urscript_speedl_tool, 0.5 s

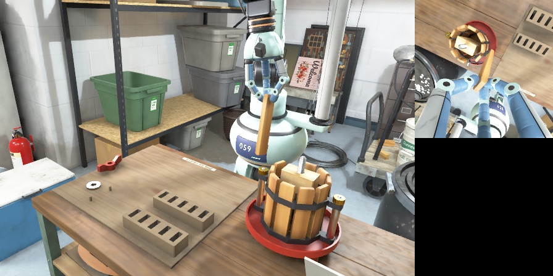R 151 194 720, 16 98 -10, -71 19 68, 6, tips 0 -18 146, 4 5 145, -7 5 144. Base. Camera 549, 2 39 92, 100 -4 0

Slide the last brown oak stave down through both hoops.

speedl(in_tool([-0.109, -0.094, 0.056, 0.05, -0.17, 1.50]), a=5)
rq_move(255)
set_thumb([0.000, 0.000, 0.000])
set_index([0.000, 0.000, 0.000])
set_middle([0.000, 0.000, 0.000])
set_base([0.000, 0.000, 0.000])
